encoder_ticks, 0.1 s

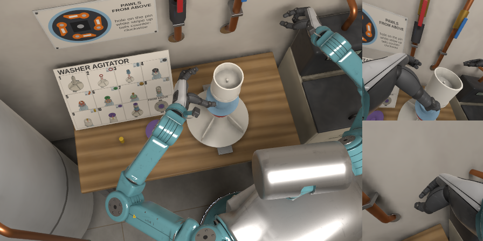R joints 36 59 0 123 40 -77 102, 569 -377 392, 67 47 -57, 58 -82 0, 7, tips 15 31 124, 15 62 126, 7 44 74. L joints 68 32 -42 122 58 -65 87, 495 -4 404, -7 -85 -52, -100 9 0, 96, tips 15 17 120, 21 -111 121, 4 -111 123. Torso joints 253. Base. Camera 109 316 1541, 27 -17 -95, -52 -86 0
2456,2721,2045,3449,2499,1171,3203,7,15,31,124,15,62,126,7,44,74,2819,2415,1571,3433,2712,1306,3041,96,15,17,120,21,-111,121,4,-111,123,253,0,0,2048

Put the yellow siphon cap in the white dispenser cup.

2456,2721,2045,3448,2499,1171,3203,7,15,31,124,16,62,126,7,44,73,2819,2414,1571,3433,2711,1306,3041,96,16,18,120,21,-110,121,4,-109,123,253,0,0,2048
